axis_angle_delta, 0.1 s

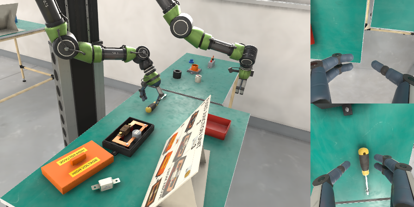R 247 235 74, 0 0 -100, -90 -44 0, 56, tips 0 -37 145, 12 36 146, -12 36 146. L 472 663 110, 0 0 -100, -48 88 0, 37, tips 0 28 129, 12 -27 131, -12 -26 131. Base. Camera 1146 -436 685, -69 54 -49, 59 81 6

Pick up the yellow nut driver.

right position: -0.2 0.1 -0.8; rotation: 0.16 -0.63 0.76 0.7; gripper: 5.5; thumb: 0.0 0.0 0.0; index: 0.0 0.0 0.0; middle: 0.0 0.0 0.0
left position: 0.0 0.0 0.0; gripper: 3.7; thumb: 0.0 0.0 0.0; index: 0.0 -0.1 0.0; middle: 0.0 -0.1 0.0
base: 0.0 0.0 0.0
